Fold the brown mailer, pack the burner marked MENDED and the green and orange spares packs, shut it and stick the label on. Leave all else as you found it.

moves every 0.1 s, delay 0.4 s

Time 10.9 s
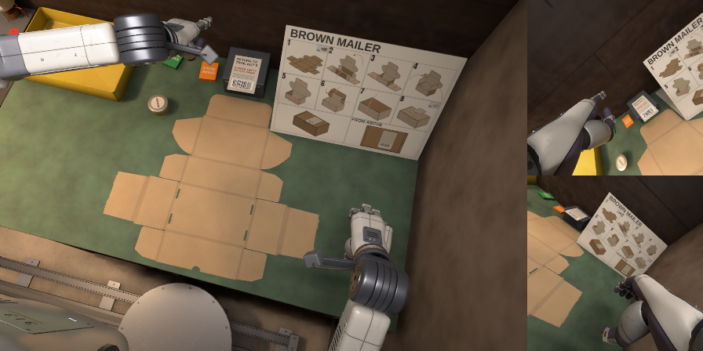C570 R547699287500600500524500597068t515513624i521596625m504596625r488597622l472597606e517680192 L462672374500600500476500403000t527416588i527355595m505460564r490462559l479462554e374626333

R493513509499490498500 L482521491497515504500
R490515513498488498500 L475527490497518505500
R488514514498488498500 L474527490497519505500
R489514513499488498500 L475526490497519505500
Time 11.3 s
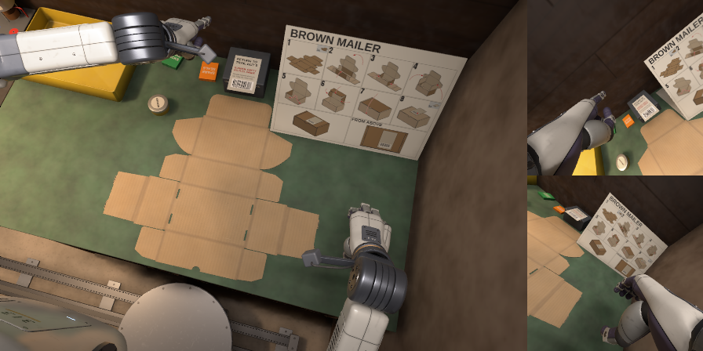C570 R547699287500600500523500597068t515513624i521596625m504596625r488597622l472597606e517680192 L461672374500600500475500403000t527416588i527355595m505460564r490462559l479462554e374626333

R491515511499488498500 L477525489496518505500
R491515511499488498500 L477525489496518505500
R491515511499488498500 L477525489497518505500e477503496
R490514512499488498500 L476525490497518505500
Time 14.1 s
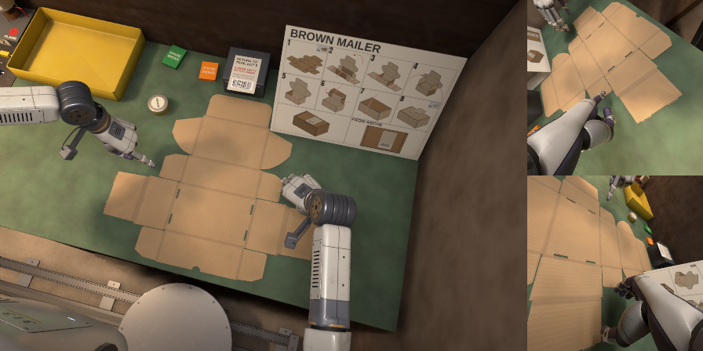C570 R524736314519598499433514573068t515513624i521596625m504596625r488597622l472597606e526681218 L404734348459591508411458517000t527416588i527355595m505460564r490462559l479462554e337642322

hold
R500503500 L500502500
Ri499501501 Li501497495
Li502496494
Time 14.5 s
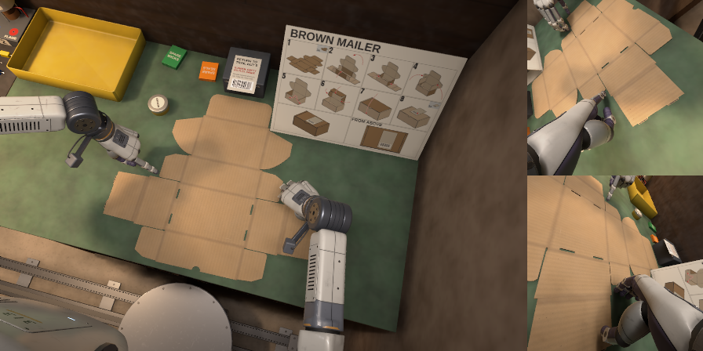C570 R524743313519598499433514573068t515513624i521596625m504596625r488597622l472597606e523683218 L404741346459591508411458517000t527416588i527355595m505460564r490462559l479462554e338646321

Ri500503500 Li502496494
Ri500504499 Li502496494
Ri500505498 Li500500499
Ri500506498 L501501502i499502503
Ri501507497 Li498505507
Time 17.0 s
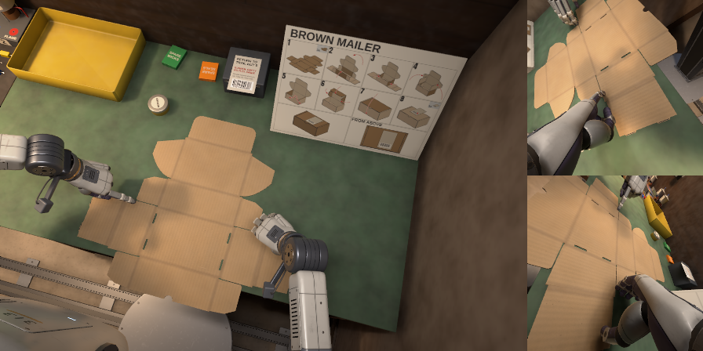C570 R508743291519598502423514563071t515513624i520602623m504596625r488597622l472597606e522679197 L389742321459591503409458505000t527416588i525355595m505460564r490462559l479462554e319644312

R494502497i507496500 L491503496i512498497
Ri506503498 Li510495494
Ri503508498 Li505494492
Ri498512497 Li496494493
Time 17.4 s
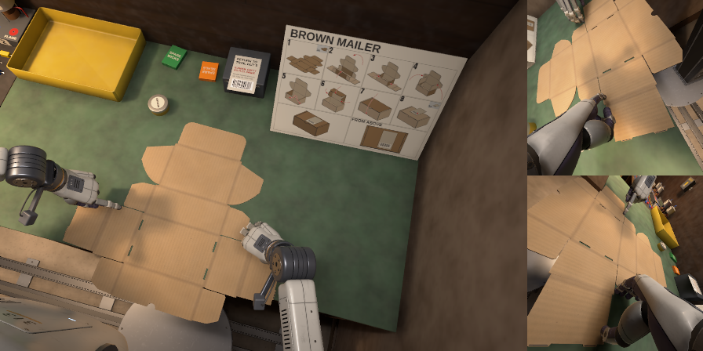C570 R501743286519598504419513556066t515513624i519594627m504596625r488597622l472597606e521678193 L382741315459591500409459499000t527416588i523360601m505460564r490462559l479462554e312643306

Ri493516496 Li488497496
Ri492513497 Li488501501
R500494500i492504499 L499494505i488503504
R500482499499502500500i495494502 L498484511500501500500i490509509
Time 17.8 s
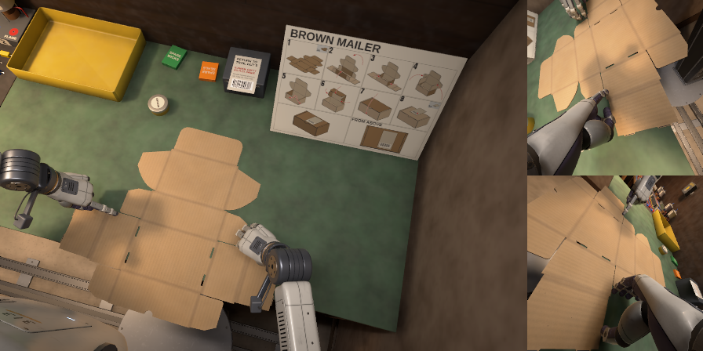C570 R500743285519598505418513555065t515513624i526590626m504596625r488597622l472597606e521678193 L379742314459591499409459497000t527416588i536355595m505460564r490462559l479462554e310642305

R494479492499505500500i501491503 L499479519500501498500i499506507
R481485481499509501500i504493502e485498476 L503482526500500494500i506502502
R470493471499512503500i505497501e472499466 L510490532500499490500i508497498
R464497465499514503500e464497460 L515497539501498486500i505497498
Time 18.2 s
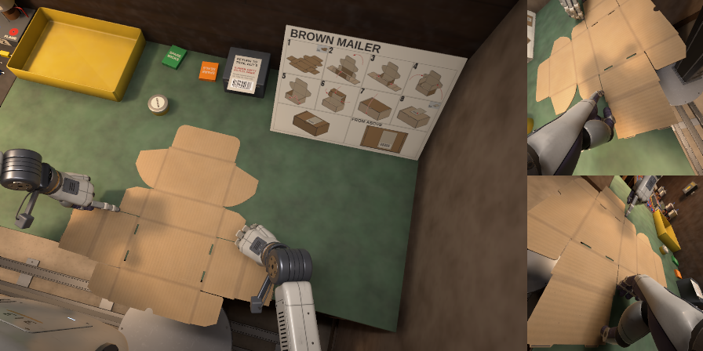C570 R500743285519598504417513555072t515513624i517605622m504596625r488597622l472597606e521678193 L379741314458591499409458498000t527416588i523354593m505460564r490462559l479462554e310642305

R463499464499514503500e459494459 L519501543501497483500
R463500464499514503500e454490459 L520502545501497482500i501500500
R463500464499514503500e450485459 L520504544501497482500i501499499
R463500464499514503500e447480461 L520508541501497483500i501498497
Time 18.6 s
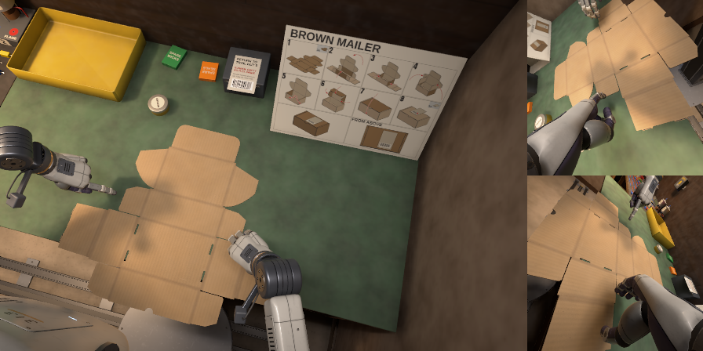C570 R493736277517599501424512564068t515513624i520596625m504596625r488597622l472597606e516677184 L381734325465594499406465498000t527416588i524358598m505460564r490462559l479462554e309637306

R462500463499514503500e445474463 L520512537501498485500
R463500463499514503500e446468466 L520517533501499487500
R464500464499514503500e461464471 L520521531501500488500i500497497
R465502466499514503500e477464476 L520523530501500488500
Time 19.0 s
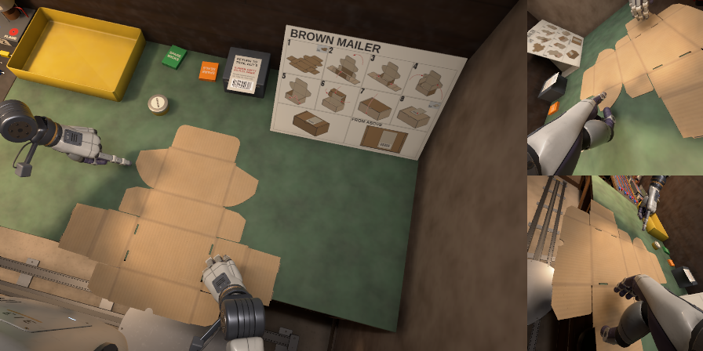C570 R477736262512599497439510578068t515513624i521596625m504596625r488597622l472597606e497672166 L390735343490599499401489494000t527416588i526357598m505460564r490462559l479462554e313640309

R472508473499511503500e490475485 L520523529502500489500i500498498
R484519484500506502500e501493496 L519524529502500489500i500502502
R494520493500502501500e506504502 L515519522501500492500
L508510510i500499499
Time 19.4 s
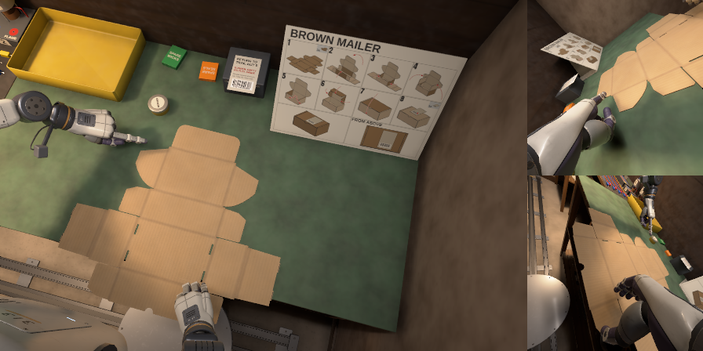C570 R461736246507600493456509589068t515513624i521596625m504596625r488597622l472597606e477659151 L399742358510600500401510491000t527416588i527356597m505460564r490462559l479462554e323653309

Li501496495
R499500500 L497500500501500500500
Li500499499
hold
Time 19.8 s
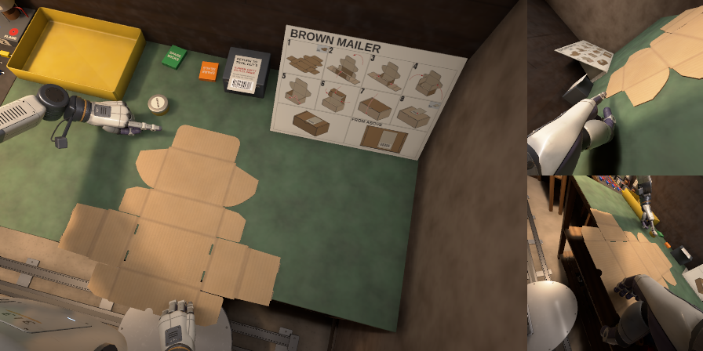C570 R453742238503600492466509594068t515513624i521596625m504596625r488597622l472597606e475654148 L408751370525597501404525492000t527416588i526358599m505460564r490462559l479462554e342666310

R501502500
R501506500
R501508500
R500509500 L500500500
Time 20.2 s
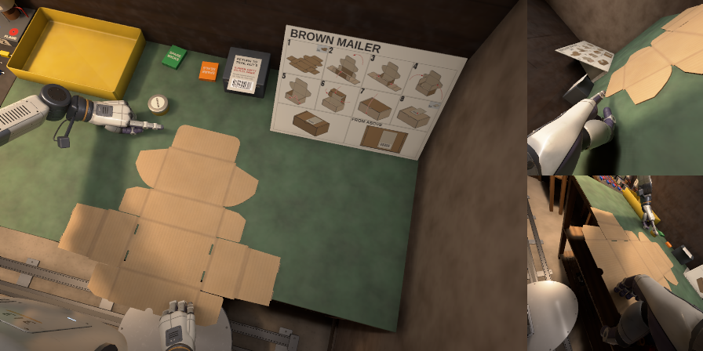C570 R453742237503600492466509594068t515513624i521596625m504596625r488597622l472597606e475654148 L408751370526597502404526492000t527416588i527354594m505460564r490462559l479462554e343667310

R500509500
R500510500m500501500
R500507500
R500504500
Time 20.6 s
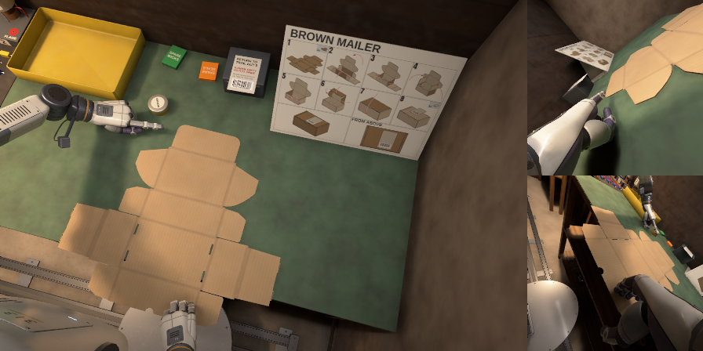C570 R453744238503600492466509594068t515513624i521596625m504596625r488597622l472597606e476655149 L408751370526597502404526492000t527416588i527355595m505460564r490462559l479462554e343667310

hold
Rm500499501
hold
Rm500498501 L506500500
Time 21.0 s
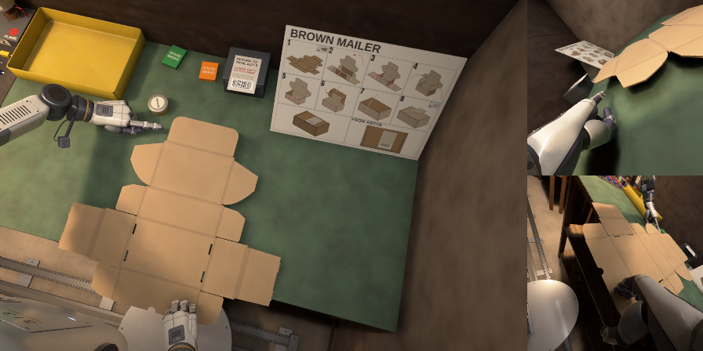C570 R453748238503600492466509594068t515513624i521596625m504596625r488597622l472597606e476657150 L408751370526597502404526492000t527416588i527355595m505460564r490462559l479462554e343667310

L517500499
Rm501499499 L525500499
L527500499
Rm501501498 L528500499
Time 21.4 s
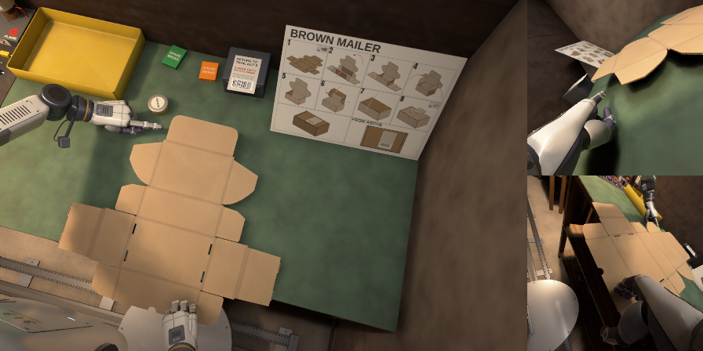C570 R453748238503600492466508594068t515513624i521596625m504596626r488597622l472597606e476657150 L408751370526597502404526492000t527416588i527355595m505460564r490462559l479462554e343667310

Rm500502499 L527500499
Rm499503500 L528500499
Rm499502501r500499500 L527500500
Rm499501502 L522500500
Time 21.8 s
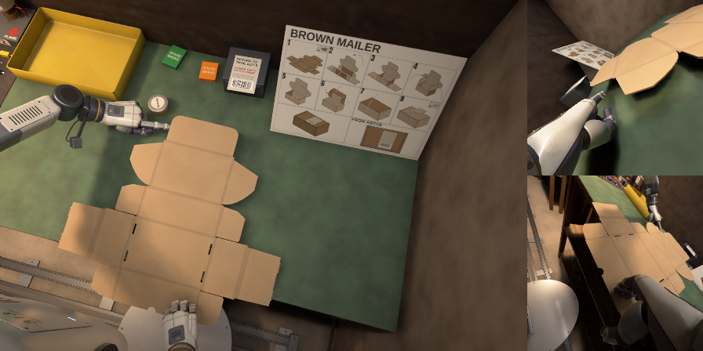C570 R453748238503600492466508594067t515513624i521596625m505595625r488597622l472597606e476657150 L417751370526597502404526492000t527416588i527355595m505460564r490462559l479462554e348667311

R500500500m499499502
Rm499498502
Rm499498501
Rm500497499 L500500499
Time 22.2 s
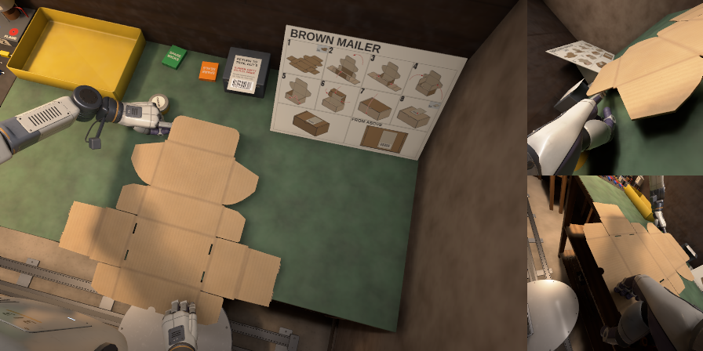C570 R453748237503600492466509594068t515513624i521596625m504597625r487597622l472597606e476657150 L428751370526597502404526492000t527416588i527355595m505460564r490462559l479462554e357668312

Rm501498498
Rm501500497
Rm501502499
Rm500502500
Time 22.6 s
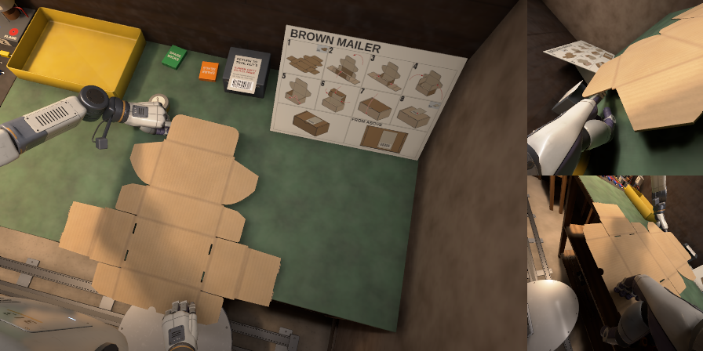C570 R453748238503600492466508594068t515513624i521596625m503596627r488596622l472597606e476657150 L431751370526597502404526492000t527416588i527355595m505460564r490462559l479462554e359668312

Rm500501501 L499500500
Rm500502502
Rm500503502
Rm500504502
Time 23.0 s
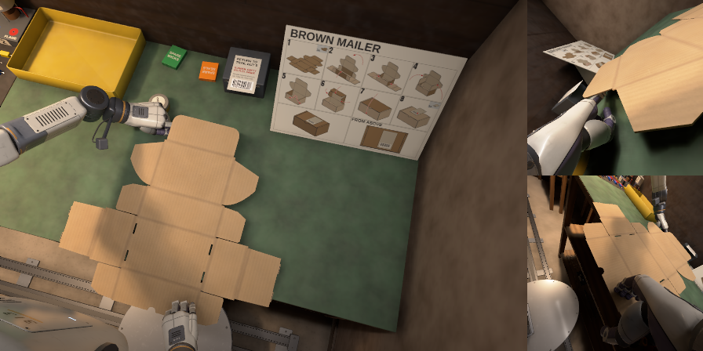C570 R453748237503600492466509594067t515513624i521596625m504595624r488596622l472597606e476657150 L431751370526597502404526492000t527416588i527355595m505460564r490462559l479462554e358668312

Rm499504501
Rm499503499
Rm499502497
R500499500m500502497
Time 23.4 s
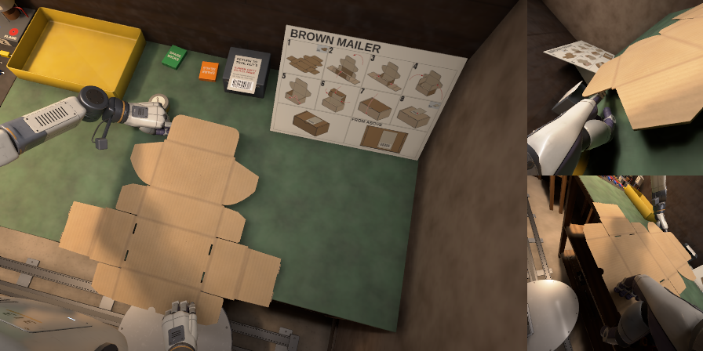C570 R453748237503600492466509594068t515513624i521596625m504596626r488596622l472597606e476657150 L431751370526597502404526492000t527416588i527355595m505460564r490462559l479462554e358668312

R500491500m501500497
R501483501m501498499
R502479501m500497501
R506481503500498500500
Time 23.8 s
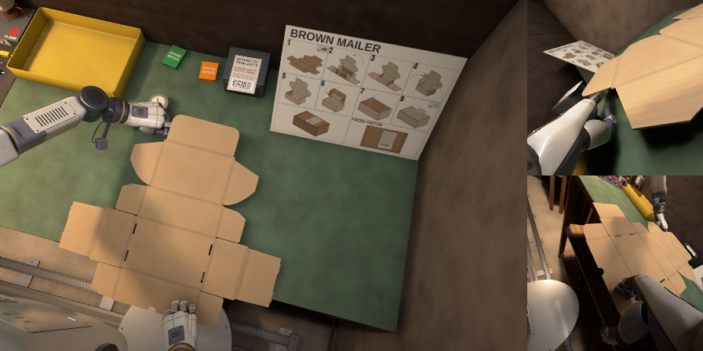C570 R453748237503600492466509594069t515513624i521596625m503598625r488596622l472597606e476657150 L431751370526597502404526492000t527416588i527355595m505460564r490462559l479462554e358668312

R518487510501493501500m500499502
R531493519502488502500
R540497524502484502500
R543499525502483502500
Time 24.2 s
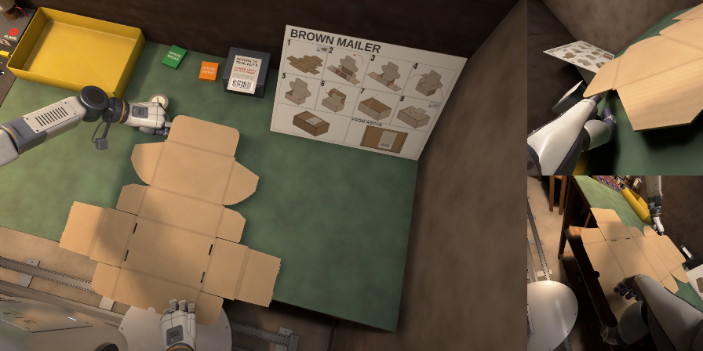C570 R454741238503600492466509594068t515513624i521596625m504597624r488596622l472597606e476654148 L431752370526597502404526492000t527416588i527355595m505460564r490462559l479462554e358668312

R543499525502483502500
R542499526503483502500
R541499526503483502500e573477553
R542499525502483502500e564471556
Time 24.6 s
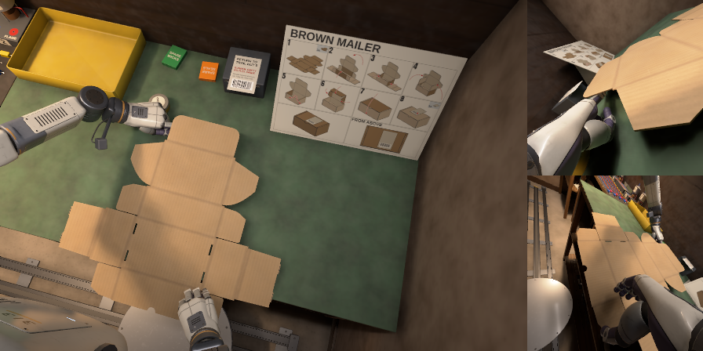C570 R467738246502600495449505586068t515513624i521596625m504596625r488596622l472597606e500658155 L431751370526597502404526492000t527416588i527355595m505460564r490462559l479462554e358668312

R542500525502483502500e553469555
R541501523502485502500e535476544
R529508516501490501500e513494524
R514515508501495501500
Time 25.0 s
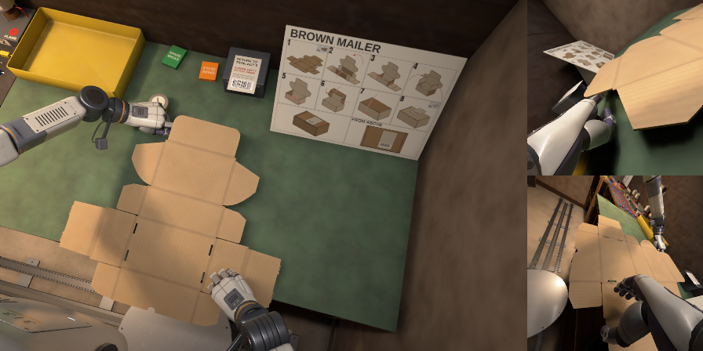C570 R484737257500600499429501570068t515513624i521596625m504596625r488596622l472597606e534653176 L431751370526597502404526492000t527416588i527355595m505460564r490462559l479462554e358668312

R504518502
R500516500500499500500
R499513500 Li500499498
R500511499 Li501496494
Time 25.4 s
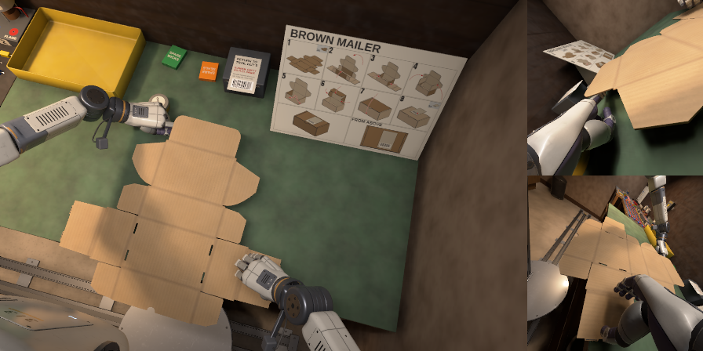C570 R499740266498600501417498556068t515513624i521596625m504596625r488596622l472597606e549644194 L431752370526597502404526492000t527416588i527355595m505460564r490462559l479462554e358668312

R500511499t499501500
Rt498502501
Rt497504501 Li501496494
Rt496507501 Li501496494
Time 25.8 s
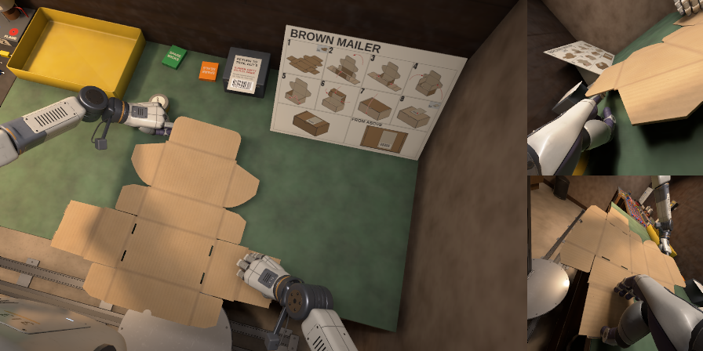C570 R499744267499600501416498554069t516512624i521596625m504596625r488596622l472597606e547649194 L431751370526597502404526492000t527416588i527355595m505460564r490462559l479462554e359668312

Rt496508500m499501500 L502498499i501496494
Rt495509499m499500500 L504487494500501497500i501499498e479496501
Rt495510499 L506475487500502494500i500502503e467495500
Rt495510498m500498500 L506468483500502492500i499504506e464494497
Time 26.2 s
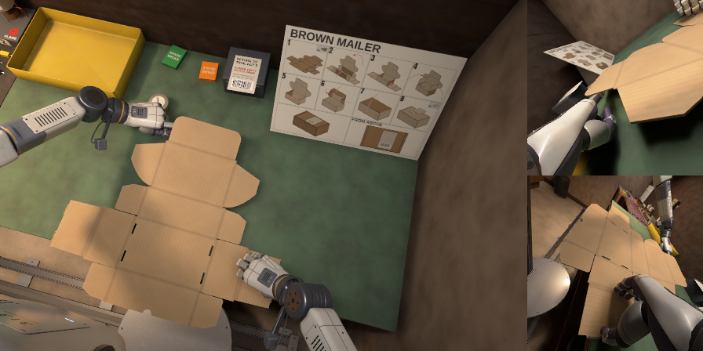C570 R499744267500600501416499555068t516513624i521596625m504596625r488596622l472597606e547649195 L430751370526597502404526492000t527416588i528351590m505460564r490462559l479462554e359668312

L506468482500503492500i499504505e469494496
L504469482500504494500i499501502
Rt501498501m501497501 L503470481500506496500i500496495
Rt501497502i500499500m502496501 L502470480500507496500i501496494
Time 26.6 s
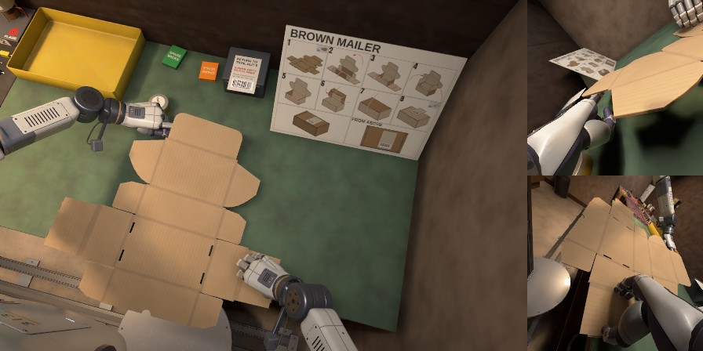C570 R500744267500600500416500555068t515514624i521596625m503598625r488596622l472597606e547649195 L432744366531595502405531494000t527416588i528352591m505460564r490462559l479462554e352667312

Rt502497503m502496502 L501471480500508497500i502496494
Rm501497501 L499472478499507498500i503497495
Rt500500501i499502500m500499500 L498472476499507500500i504501500e480482502
Rt498501500i499503500m498503499 L497473474500506502500i504504504e479479503
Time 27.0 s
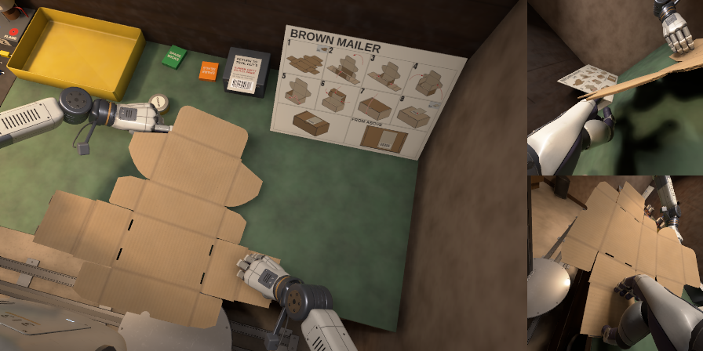C570 R499744267499600501416499555067t515514624i521596625m504596625r488596622l472597606e547649194 L434731357539592500408539500000t527416588i526354594m505460564r490462559l479462554e339664311

Rt496501500i500501500m498504499 L497475473501505503500i504509510e479477503
Rt494501500m497506498 L496477471501504504500i504507509
Rt493501500m499503499 L495478472500504505500i504505506
Rt493501500m500499500 L493481471500504505500i502504505
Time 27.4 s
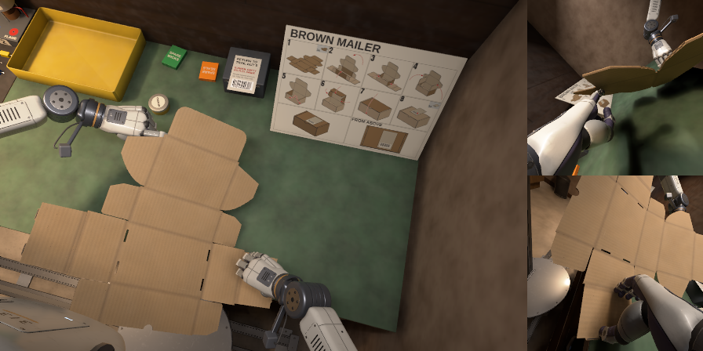C570 R499744267500600500416500554067t517512626i521596625m505593626r488596622l472597606e547649195 L432718347540591496409540508000t527416588i527353592m505460564r490462559l479462554e330658311

Rt493501500m501498501 L492485469501504504500i501499499
Rm501498501 L491489467501504504500i500495495
Rt495500500 L491492466500504504500i500489487e486483497
Rt499500500 L491493467501504504500i500490487
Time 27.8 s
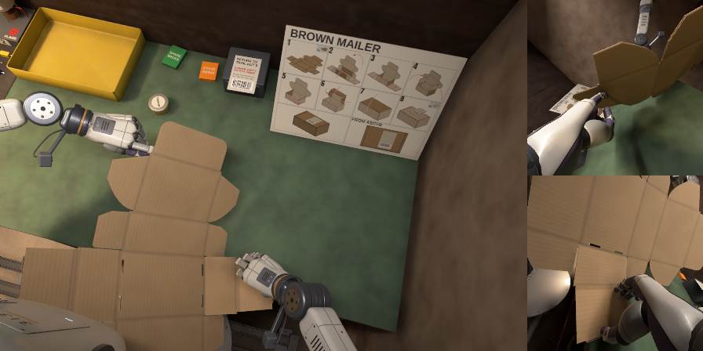C570 R499744267500600500416500555069t515513625i521596625m503598624r488596622l472597606e547649195 L429709335535594495407535513000t527416588i528362602m505460564r490462559l479462554e322648312

Rt504500501m500499502 L491494468501504505500i500493490
R501509498t507499501 L495502470501505505500i502496494
Rt510499501m499498502 L502511473501507506500i505496494
Rt512499501 L509522476502508508500i509498496
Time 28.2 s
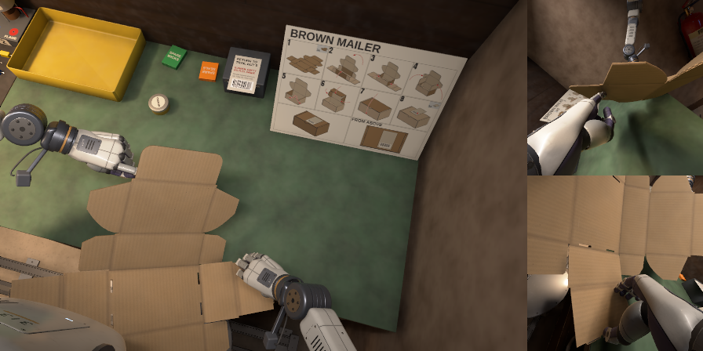C570 R499745267499600501416498555068t510513625i521596625m504596624r488596622l472597606e547650195 L424704321530595494406530518000t527416588i526355595m505460564r490462559l479462554e315641310

Rt513500501m497499502 L514528479503509509500i511504505
Rt514500501m496501502 L517531480503508511500i511510515
Rm495501501 L518530482504506513500i508509515
Rm496501500 L520529484506504515500i500508515e541513519
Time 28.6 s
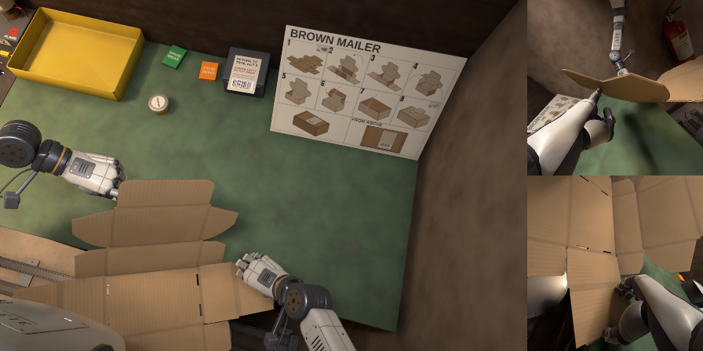C570 R499744267499600502416498554068t511512625i521596625m505595625r488596622l472597606e547650194 L422705308523597494406524525000t527416588i525346582m505460564r490462559l479462554e313638310

Rt510500500m497502499 L522524487507502516500i488509514
L522520490507499517500i487509513
Rt501500500m504499499 L521518491507497518500i487507510
Rt498501500m506497500 L518515491507496518500i488500500
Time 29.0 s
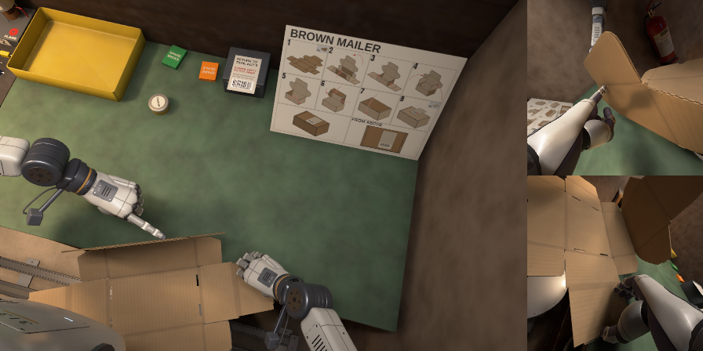C570 R499744268499600503416497553068t514512626i521596625m503596626r488596622l472597606e547650194 L428716300511599495407512535000t527416588i539351588m505460564r490462559l479462554e323643315

Rt496501500m507495500 L516511491507495517500i490495494
Rt496501500m507495501 L514509491507494517500i497495494
Rm504495501 L513508492506494517500i508496495
Rt499501500m500496502 L509506495503497511500i513496495
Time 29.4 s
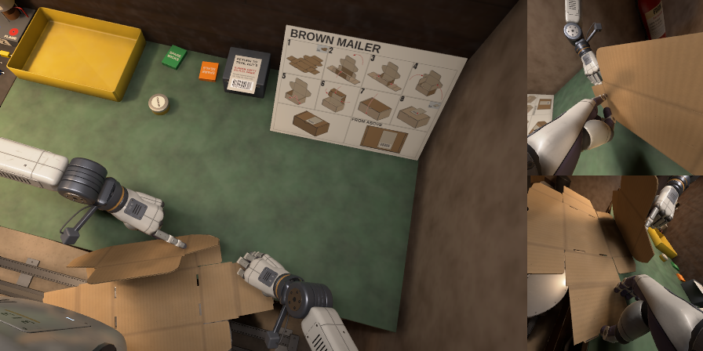C570 R500744268499600502416499554068t515513626i521596625m503597625r487596622l472597606e547650195 L435724295488599503407488534000t527416588i524360602m505460564r490462559l479462554e340649321

L504503498i513496495
Li513496495
L501501499500500501500i513497494
Li510497494
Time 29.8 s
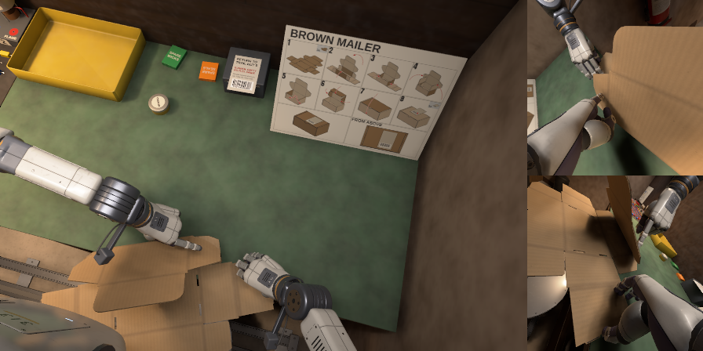C570 R499744267499600502416498555067t512514626i521596625m509595625r487596622l472597606e547650194 L440727292466594509410465524000t527416588i520355595m505460564r490462559l479462554e359654323

Rt504501501m493504500 L502501500i505497494
Rt507501501m492506499 Li497497495
Rt509500501m492507499 Li488499499
Rt510499501m494505499 L501500502i488500501
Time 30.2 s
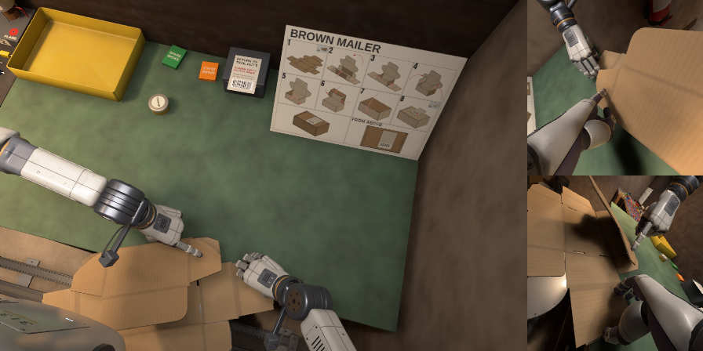C570 R499744267498600502416497554067t511513625i521596625m508594625r487596622l472597606e547650194 L440727292464593509410463523000t527416588i533352591m505460564r490462559l479462554e361654323

Rt510499501m499501500 L499495505i488500500
Rm503496501 L497490509i493500500
Rm508491501 L496487512i500501502
Rt506499500m508487501 L495487513i510503504
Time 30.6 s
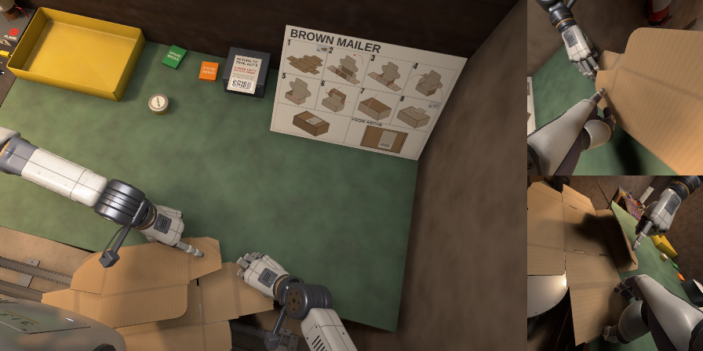C570 R500744267500600502416499554069t513514626i521596625m500600625r487596622l472597606e547650194 L440727292464593509410463524000t527416588i527351589m505460564r490462559l479462554e361654322

Rt504500501m507486501 L494489515i512505507
Rt502500501m504488501 L493491518i511507508
Rt501501500m501493501 L492492521i511510510
L491494524i508510510
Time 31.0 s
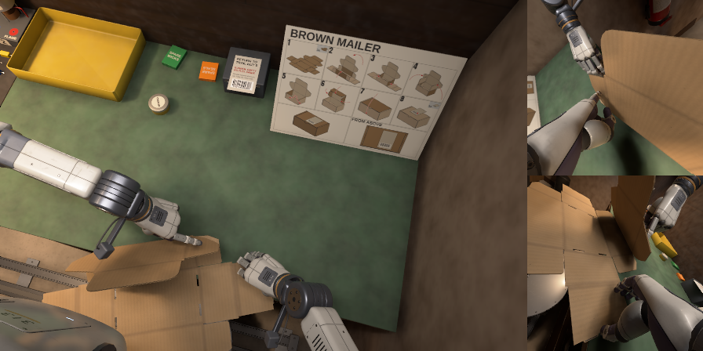C570 R500744268500600502416499554067t516514626i521596625m504597625r487596622l472597606e547650195 L438723296464593509410463524000t527416588i518351590m505460564r490462559l479462554e359652324

L490497526i502506506
Rt500502500m495509499 L490499525i493497498e487489502
R500510495499500501500m492514499 L493500516i490493493e492492502
Rm492516499 Li493493493
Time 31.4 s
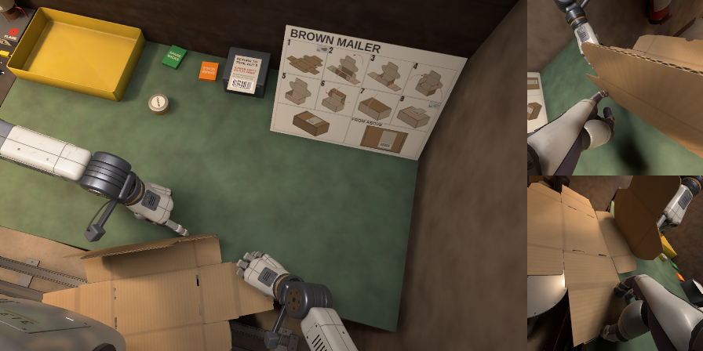C570 R499744268499600502416498554064t514513626i521596625m508589626r487596622l472597606e547650195 L434719304464593509410463524000t527416588i533361601m505460564r490462559l479462554e354647325

Rt502500501m491515498r500501500 L501501501i498497496
Rt504500501m496507499
Rt506499501m503495501
Rt507499501m507489502
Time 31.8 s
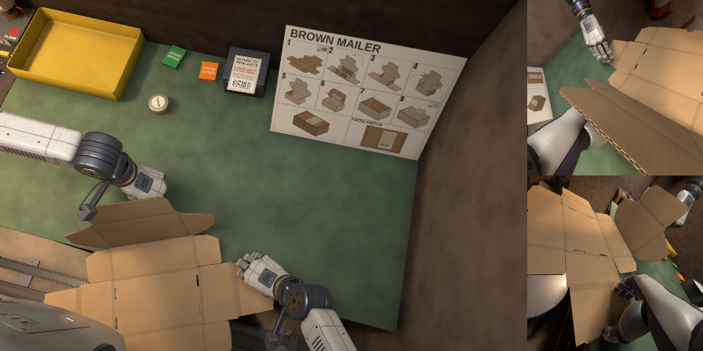C570 R499744267499600502416498554068t512514626i521596625m502599625r487596622l472597606e547650194 L430718312464593509410463524000t527416588i527359599m505460564r490462559l479462554e349643326

Rt508499500m506489501 L503501501
Rt508499500m504490500
Rm504487500
Rt507500501m503486500
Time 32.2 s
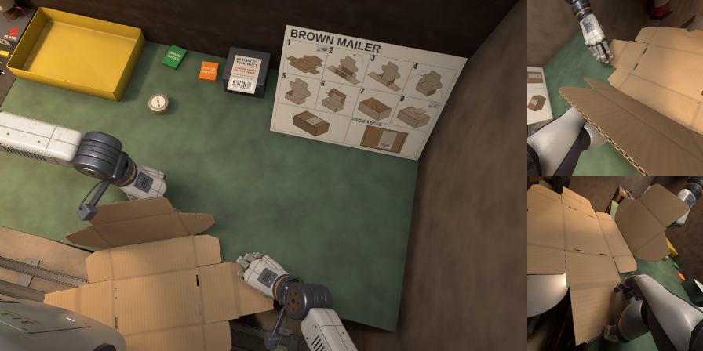C570 R500744267500600501416499554071t513515626i521596625m500605625r487597622l472597606e547650195 L430718312464593509410463524000t527416588i526357597m505460564r490462559l479462554e349643326

Rt506500501m502488501
Rt505500501m499495501
Rt504500501m497505502 L502501501
R499510496498501500500m494512501 L502501502
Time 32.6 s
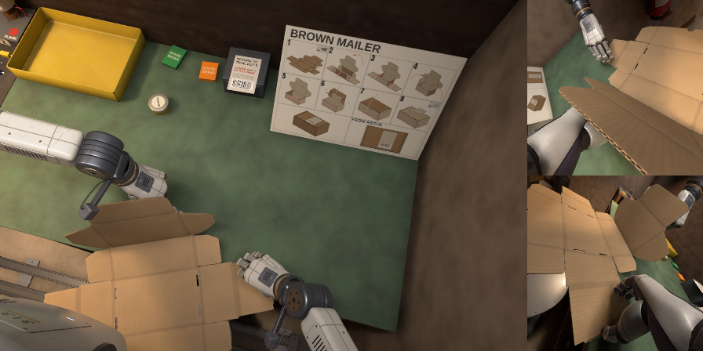C570 R500744268500600502416499554066t515514626i521596625m506593625r487597622l472597606e547650195 L430719312464593509410463524000t527416588i526357597m505460564r490462559l479462554e349643326

Rt503501500m493516499 L501500503
R500510497498500499500m492516499 L501500505
R500510498497501499500t504500500m494516499 L502500507500501500500
R499510499498503499500m498514499 L505501509500503500500
